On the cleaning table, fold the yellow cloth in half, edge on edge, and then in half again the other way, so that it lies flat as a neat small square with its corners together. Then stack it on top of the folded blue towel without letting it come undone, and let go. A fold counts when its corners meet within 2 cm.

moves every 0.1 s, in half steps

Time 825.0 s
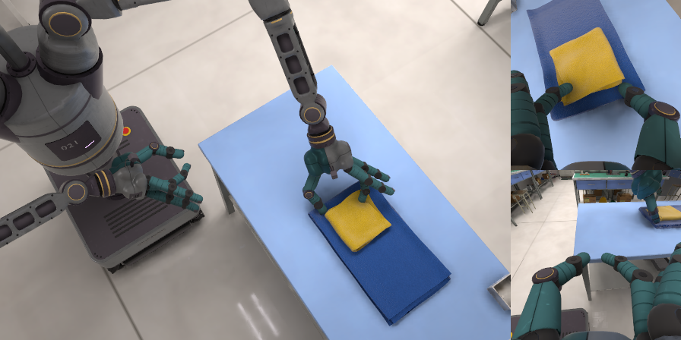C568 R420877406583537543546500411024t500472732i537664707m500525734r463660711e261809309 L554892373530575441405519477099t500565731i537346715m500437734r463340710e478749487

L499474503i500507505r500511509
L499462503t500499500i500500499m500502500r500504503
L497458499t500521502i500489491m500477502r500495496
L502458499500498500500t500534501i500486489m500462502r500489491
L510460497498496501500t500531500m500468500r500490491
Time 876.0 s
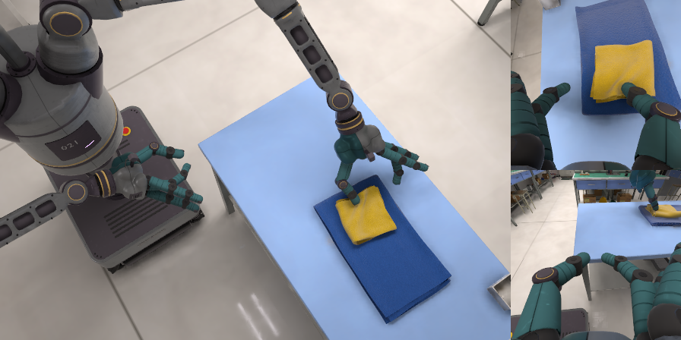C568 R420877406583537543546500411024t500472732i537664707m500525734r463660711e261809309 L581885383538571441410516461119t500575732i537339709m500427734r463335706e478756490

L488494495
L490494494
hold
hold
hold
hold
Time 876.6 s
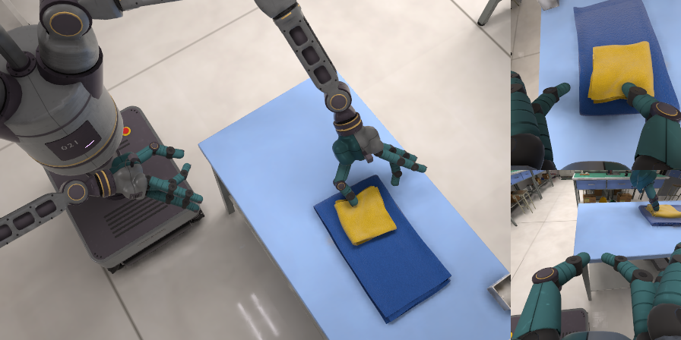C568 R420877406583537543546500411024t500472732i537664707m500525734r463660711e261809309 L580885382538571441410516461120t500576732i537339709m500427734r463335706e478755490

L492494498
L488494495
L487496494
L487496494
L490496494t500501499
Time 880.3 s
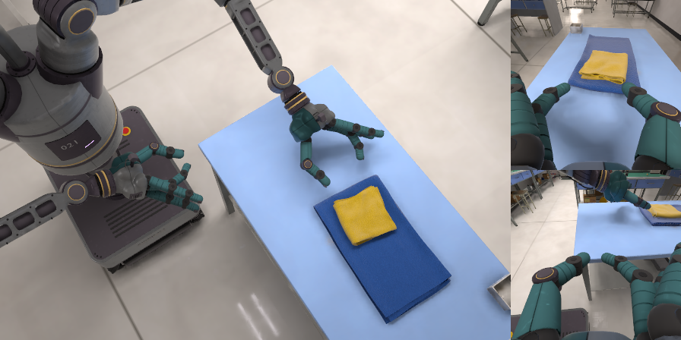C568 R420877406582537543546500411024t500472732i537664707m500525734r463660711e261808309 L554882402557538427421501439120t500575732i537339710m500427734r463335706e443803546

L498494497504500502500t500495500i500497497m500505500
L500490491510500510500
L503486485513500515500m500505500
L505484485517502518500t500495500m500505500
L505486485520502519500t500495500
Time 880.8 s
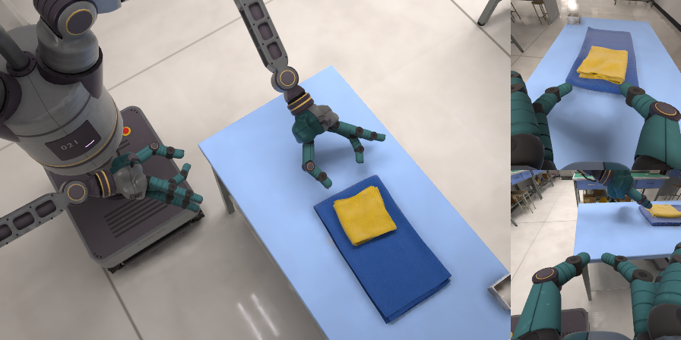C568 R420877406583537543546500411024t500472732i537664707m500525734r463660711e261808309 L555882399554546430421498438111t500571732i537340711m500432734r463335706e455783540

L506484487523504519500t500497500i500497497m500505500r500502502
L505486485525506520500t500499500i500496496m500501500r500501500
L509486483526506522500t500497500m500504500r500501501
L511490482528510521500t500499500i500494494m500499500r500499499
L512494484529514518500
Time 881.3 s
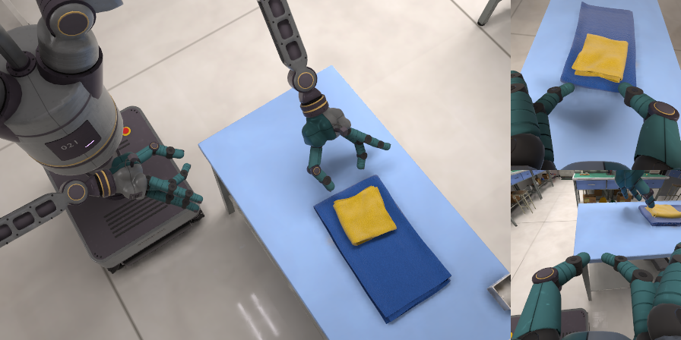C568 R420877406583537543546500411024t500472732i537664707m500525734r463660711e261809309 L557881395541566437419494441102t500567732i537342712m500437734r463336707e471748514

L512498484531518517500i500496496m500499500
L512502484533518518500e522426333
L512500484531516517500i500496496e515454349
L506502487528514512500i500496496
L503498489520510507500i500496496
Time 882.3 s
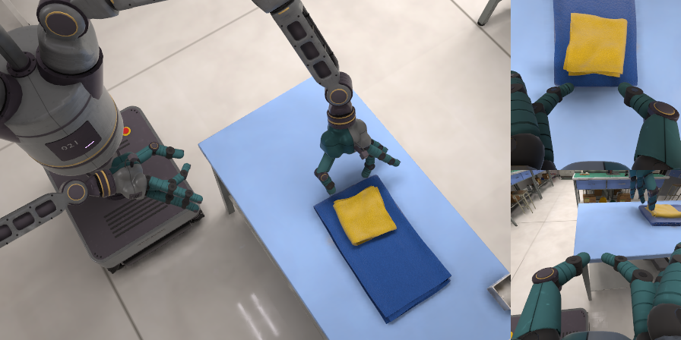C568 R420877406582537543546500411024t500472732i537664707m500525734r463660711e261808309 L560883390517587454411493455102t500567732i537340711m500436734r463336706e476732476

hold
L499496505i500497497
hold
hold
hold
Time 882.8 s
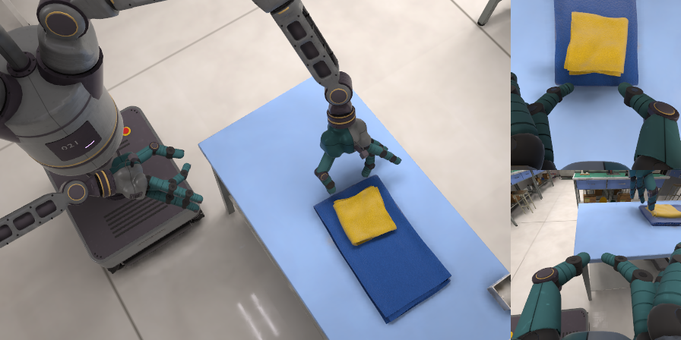C568 R420877406582537543546500411024t500472732i537664707m500525734r463660711e261808308 L560883390517587454411494455102t500567732i537336707m500436734r463336706e476732476

L504502491
L508506482
L508510474
L509510476
L508510482
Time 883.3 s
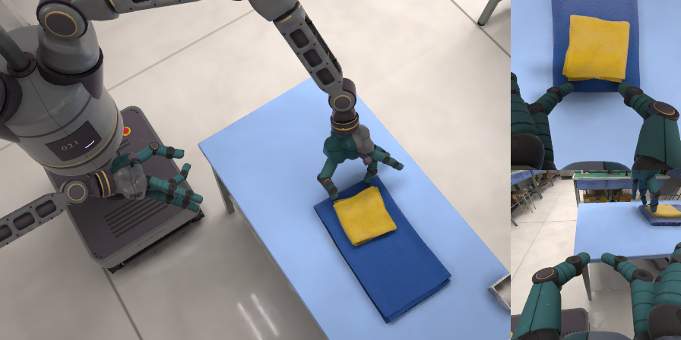C568 R420877406582537543546500411024t500472732i537664707m500525734r463660711e261808308 L563886386516587454411493455102t500567732i537336707m500436734r463336706e477737472

L504508491
L500508496
L499506498
L497506499
L497508499
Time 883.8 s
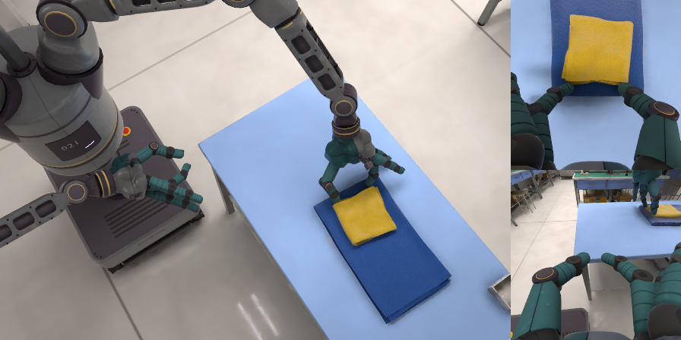C568 R420877406582537543546500411024t500472732i537664707m500525734r463660711e261808308 L564889384517587454411493455102t500567732i537336707m500436734r463336706e478740470

L497508499
L498508501
L498508501
L497506502
L498502501
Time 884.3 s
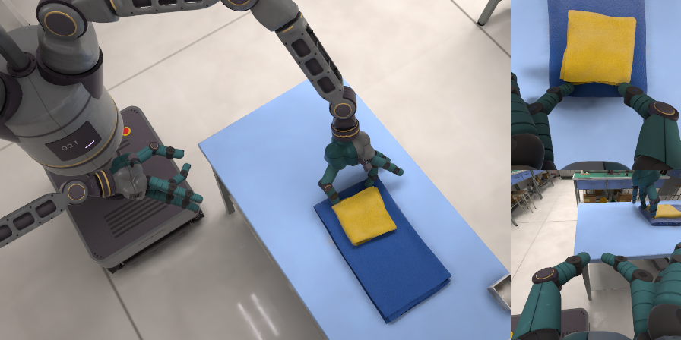C568 R420877406582537543546500411024t500472732i537664707m500525734r463660711e261808308 L564893384517587454411494455102t500567732i537336707m500436734r463336706e479743470

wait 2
Lm500499501
hold
L496498500
L496500500t500501500m500497500
L496500500
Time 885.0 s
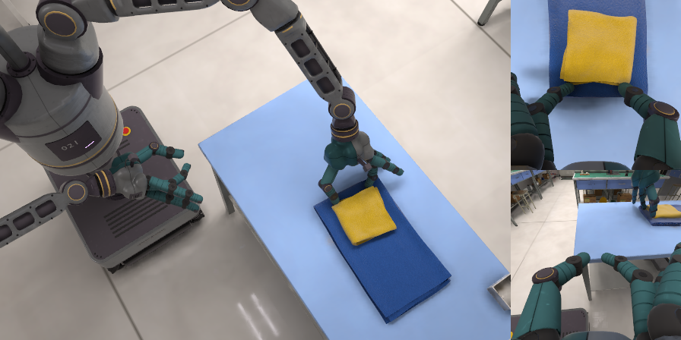C568 R420877406582537543546500411024t500472732i537664707m500525734r463660711e261808308 L564893384518587454411494455103t500567732i537336707m500436735r463336706e479743470

L495500499t500503500m500495500
L493498500499502503500
L493498500t500504500m500495500
L493498500500502500500t500505500m500494500
hold
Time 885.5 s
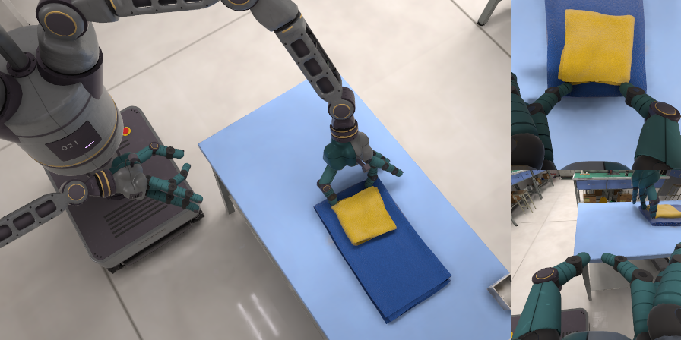C568 R420877406582537543546500411024t500472732i537664707m500525734r463660711e261808308 L563893384517587454410494456111t500571732i537336707m500432734r463336706e479743470

L495498499
L496498500t500502500m500496501
L496494500t500501500
L498490501t500499500
L498484501t500497500i500501501m500503500r500501501
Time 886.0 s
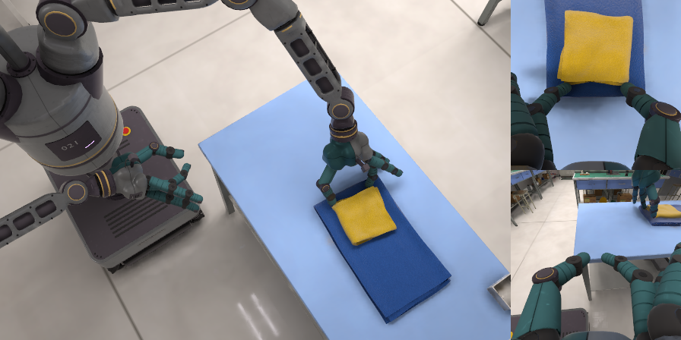C568 R420877406582537543546500411024t500472732i537664707m500525734r463660711e261808308 L563892384517587454410494456115t500573732i537336707m500429735r463336706e478742470

L497476502t500493500i500507506m500511499r500507506
L493468504t500489499i500510508m500518498r500510508
L491464508t500489499i500510508m500517498r500510508
L490466515t500502500i500494495m500494501r500494495
L486474520t500508501m500486502
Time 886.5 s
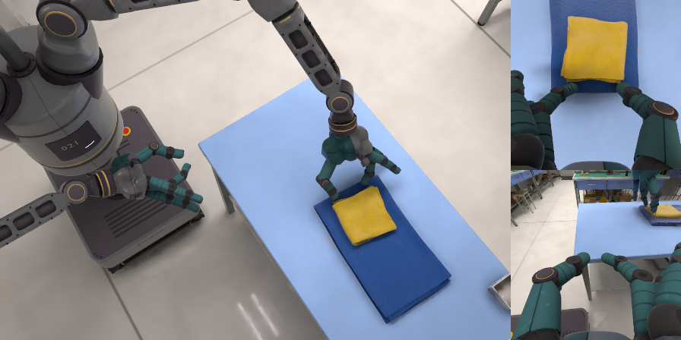C568 R420877406582537543546500411024t500472732i537664707m500525734r463660711e261808308 L561886385517587454410494456089t500563731i537344714m500445733r463344713e477735472

L486482520m500486501
L488486516
L492492509t500502500
hold
hold
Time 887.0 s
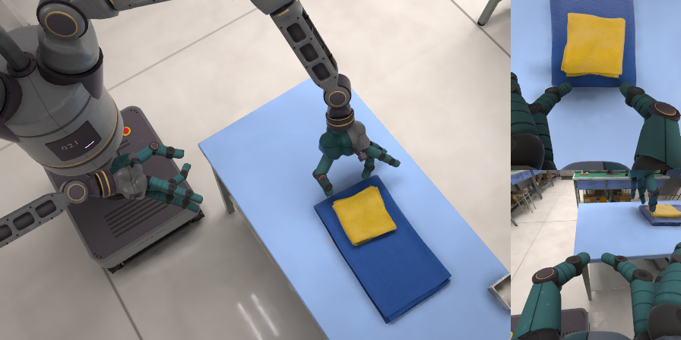C568 R420877406582537543546500411024t500472732i537664707m500525734r463660711e261808308 L559884389517587454410494456111t500571732i537336707m500432735r463336707e476732475

L497494499
L497494499t500503500m500497500
L499494498t500509500m500492500
L501494497t500514500m500486500
L501494497t500517500m500483500
L500494496503502501500t500518500m500482500
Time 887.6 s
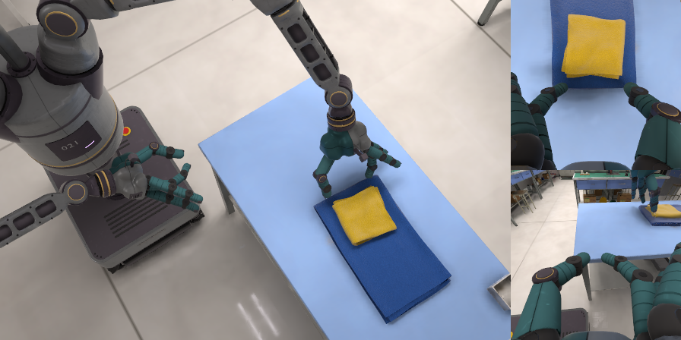C568 R420877406582537543546500411024t500472732i537664707m500525734r463660711e261808308 L560883388516587454410494456136t500583732i537336707m500418735r463336707e476732474

L500494493t500519500m500482500
L502494492t500516500m500483500
L502496496502500499500t500515500m500484500
L502496496t500511500
L501494495502502499500t500510500
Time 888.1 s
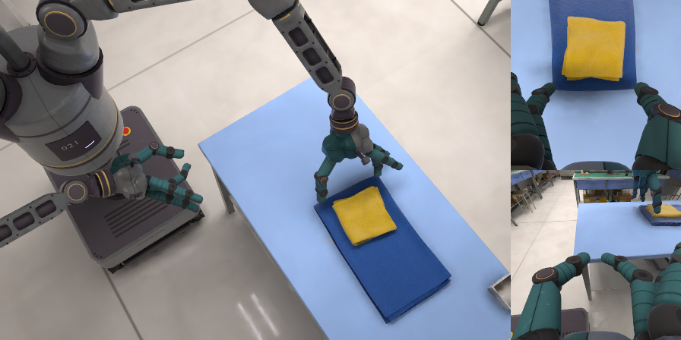C568 R420877406582537543546500411024t500472732i537664707m500525734r463660711e261808308 L561883386515588455410494457184t500605733i537336707m500393735r463336707e477733471

L500494493t500506499
L500494493502502499500t500502500
L501494495
L501494495503500501500
L501494495
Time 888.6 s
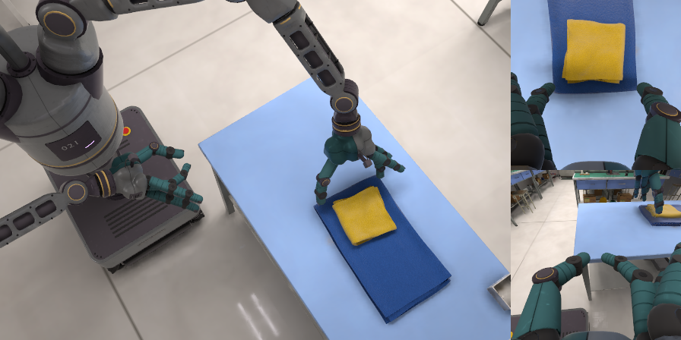C568 R420877406582537543546500411024t500472732i537664707m500525734r463660711e261808308 L562883385515589456409494458193t500612732i537336707m500391735r463336707e477733468

L501494495502502499500
L502494496502502499500
L501494495
L503494494502500499500
L503494494
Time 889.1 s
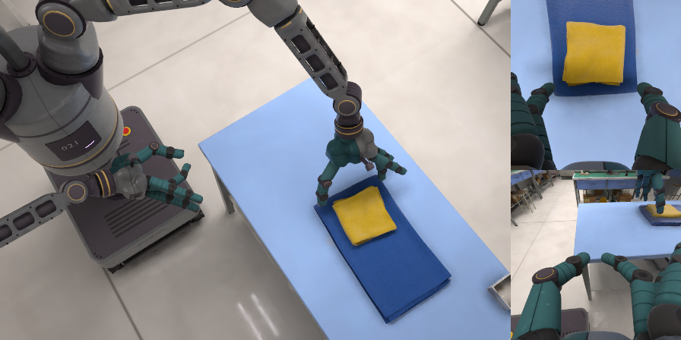C568 R420877406582537543546500411024t500472732i537664707m500525734r463660711e261808308 L563883383514589457409495459193t500612732i537336707m500391735r463336707e477734466

L500492493502502499500
L500494493
L501494495
L501494495503500501500
L501494495
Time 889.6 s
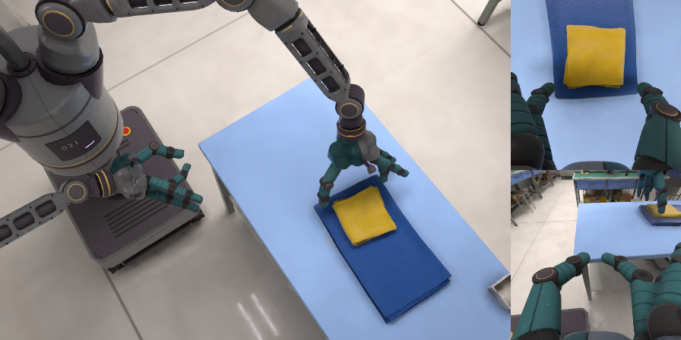C568 R420877406582537543546500411024t500472732i537664707m500525734r463660711e261808308 L564882381513590458408495460193t500612732i537336707m500391735r463336707e477735463

L503494494502502499500
L501496495502502499500
L500494493
L500494493502500499500
L501492495502502499500
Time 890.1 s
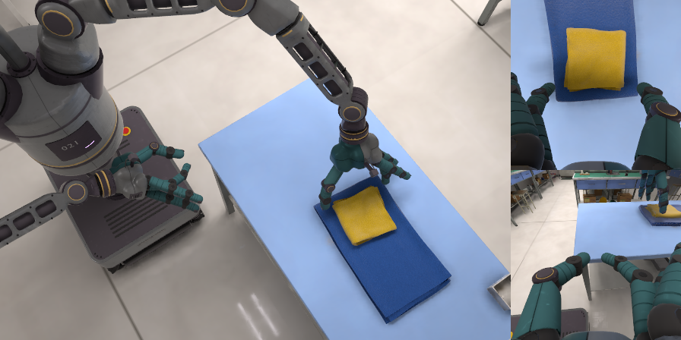C568 R420877406582537543546500411024t500472732i537664707m500525734r463660711e261808308 L565882379513590459408495461193t500612732i537336707m500391735r463336707e477736460

L501494495
L501494497
L501498497503500501500
L502508496
L501520495500500500500
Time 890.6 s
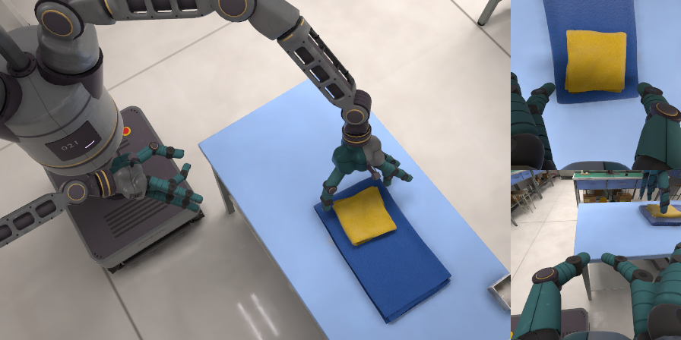C568 R420877406582537543546500411024t500472732i537664707m500525734r463660711e261808308 L566882378512591461408496462193t500612732i537336707m500391735r463336707e477738457

L500528496
L499526498
L497520499
L498514501
L498508501
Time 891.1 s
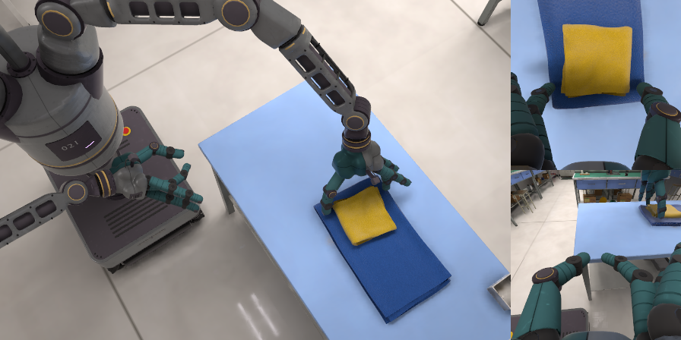C568 R420877406582537543546500411024t500472732i537664707m500525734r463660711e261808308 L567890377512591460408495462193t500612732i537336707m500391735r463336707e478745456

L496508500
hold
hold
hold
hold
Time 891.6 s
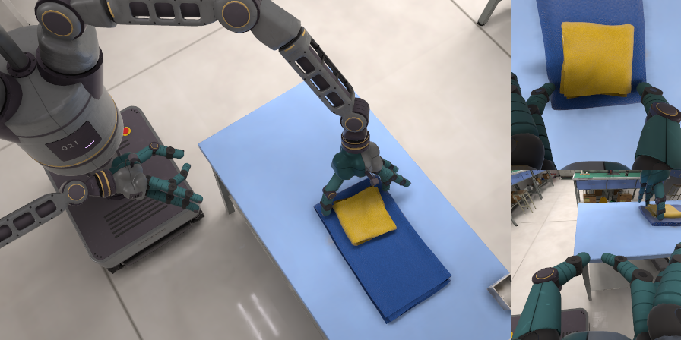C568 R420877406582537543546500411024t500472732i537664707m500525734r463660711e261808308 L567892377512591460408496462193t500612732i537336707m500391735r463336707e478746456

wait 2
L497496499
L496496498
hold
Lt500500499
Lm500501499
hold
L496494500
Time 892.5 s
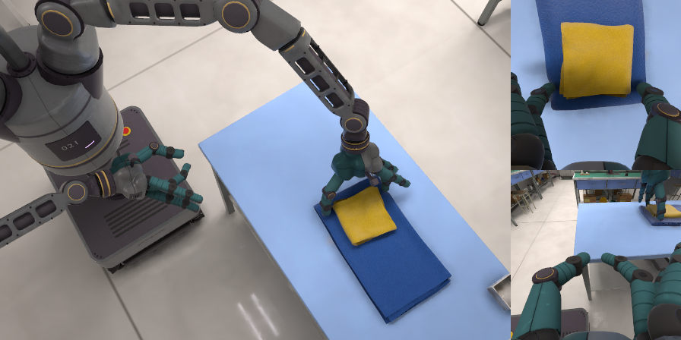C568 R420877406582537543546500411024t500472732i537664707m500525734r463660711e261808308 L567892377512591460408496462192t500612732i537336707m500391734r463336707e478746456

L493492500
L489490497
L485492497
L485494497m500500501
L487496498
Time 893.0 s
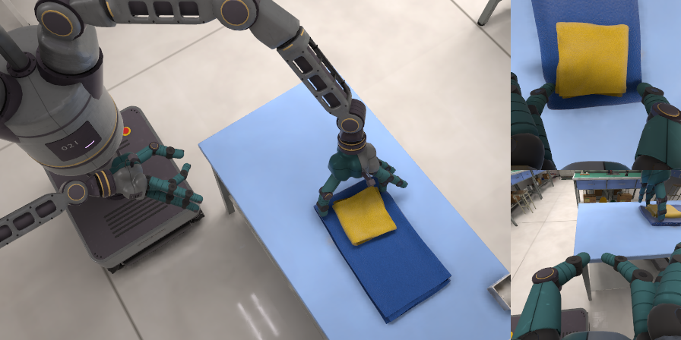C568 R420877406582537543546500411024t500472732i537664707m500525734r463660711e261808308 L564891376512591460408496462193t500612732i537336707m500391734r463336707e478743456

L489494497
L487494498
L487496498
L487496498
L490496499
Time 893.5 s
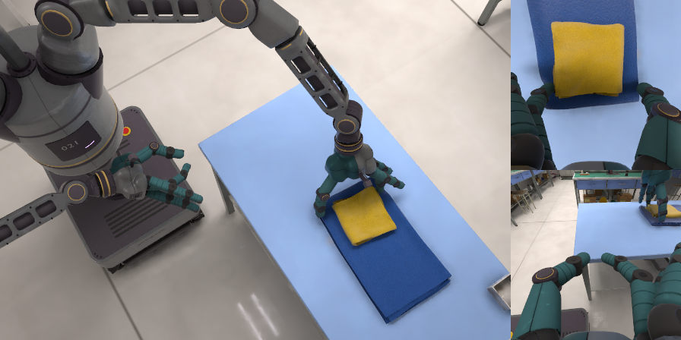C568 R420877406582537543546500411024t500472732i537664707m500525734r463660711e261808308 L562891375512591460408496462193t500612732i537336707m500390735r463336707e477742456

hold
hold
Lm500501500
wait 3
L501494502
L506494503
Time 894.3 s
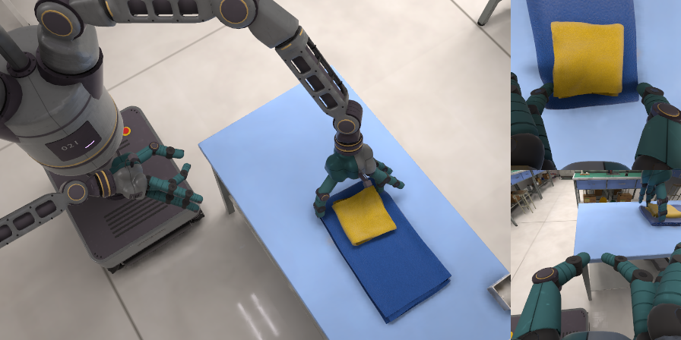C568 R420877406582537543546500411024t500472732i537664707m500525734r463660711e261808308 L562891375512591460408496462192t500612732i537336707m500391734r463336707e477742456

L509496504
L512496505
L512496505
L512492505
L509486504
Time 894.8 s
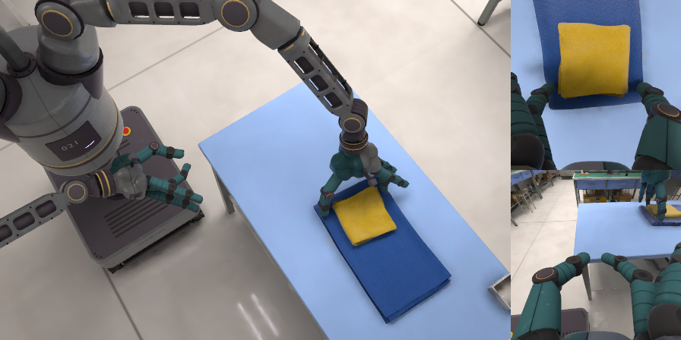C568 R420877406582537543546500411024t500472732i537664707m500525734r463660711e261808308 L566891376512591460408495462192t500612732i537336707m500392735r463336707e478744456

L506480503m500499500
L502470503
L498464508
L494462517
L485464527
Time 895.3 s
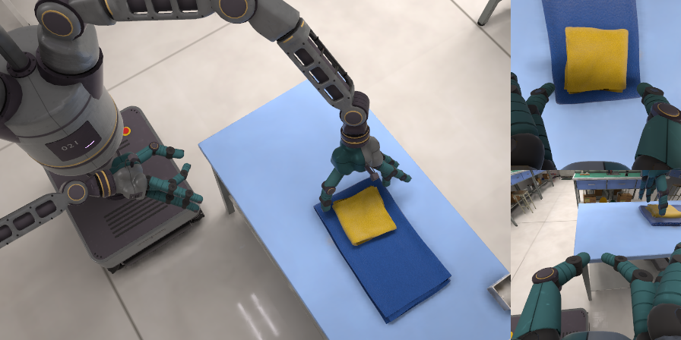C568 R420877406582537543546500411024t500472732i537664707m500525734r463660711e261808308 L566885378512591460408496462193t500612732i537336707m500390734r463336707e477739458

L483468531
L479476532
L478486531e499488526
L483490526e500496525
L488492516
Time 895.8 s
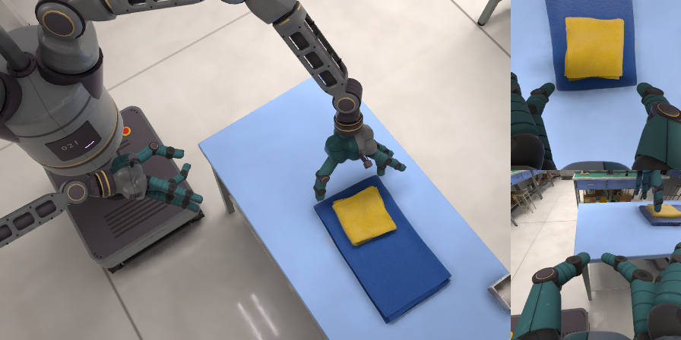C568 R420877406582537543546500411024t500472732i537664707m500525734r463660711e261808308 L561880386513591460408496462193t500612732i537336707m500390734r463336707e476730465

hold
hold
hold
L505502488
L511506475
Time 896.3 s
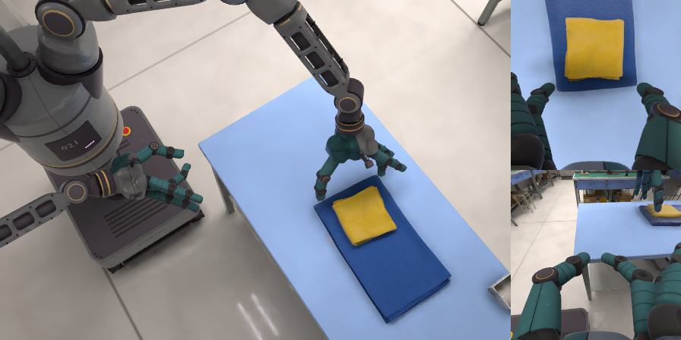C568 R420877406582537543546500411024t500472732i537664707m500525734r463660711e261808308 L562881385512591460408495462193t500612732i537336707m500390734r463336707e476731465

L515512466
L518514467
L512514472
L508514477
L502516487
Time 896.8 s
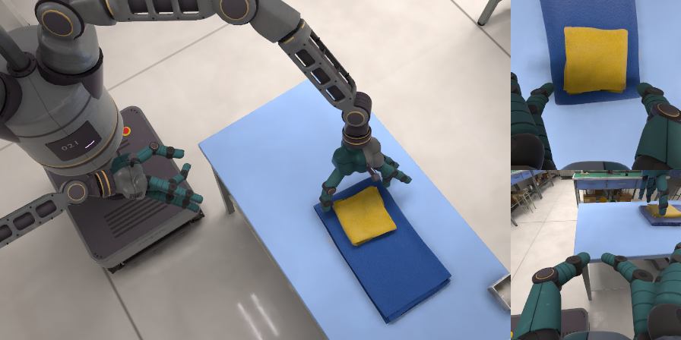C568 R420877406582537543546500411024t500472732i537664707m500525734r463660711e261808308 L566885378511591460408494462193t500612732i537336707m500390734r463336707e477741458

L499516494
L495518499
L492516498
L492510498
L489504497
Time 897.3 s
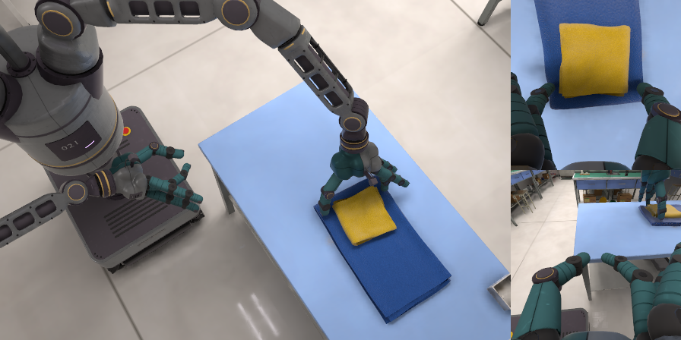C568 R420877406582537543546500411024t500472732i537664707m500525734r463660711e261808309 L566891377512591460408495462193t500612732i537336707m500390734r463336707e478744457

L486498499
L486496499
L487494498m500501500
L486496499
L486496499
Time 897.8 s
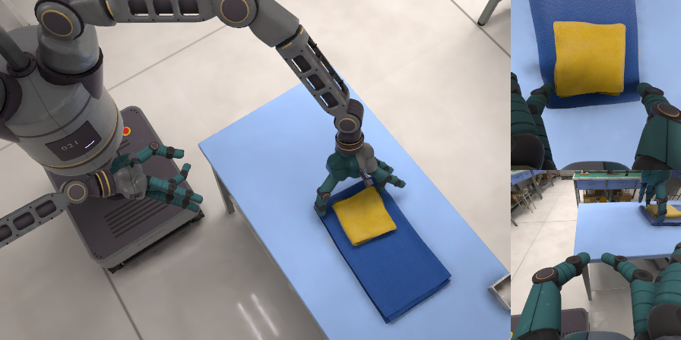C568 R420877406582537543546500411024t500472732i537664707m500525734r463660711e261808309 L562891376512591460408496462192t500612732i537336707m500391734r463336707e478742457

L486496499
L486496499
L486496499
hold
hold
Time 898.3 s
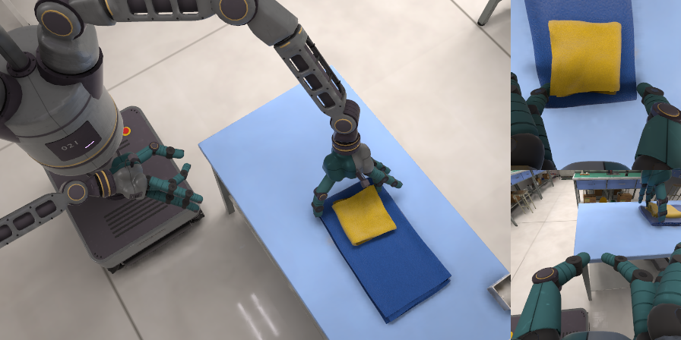C568 R420877406582537543546500411024t500472732i537664707m500525734r463660711e261808309 L560891376512591460408496462192t500612732i537336707m500391734r463336707e477740457

hold
L504494502
L509492504
L513492506
L513490506
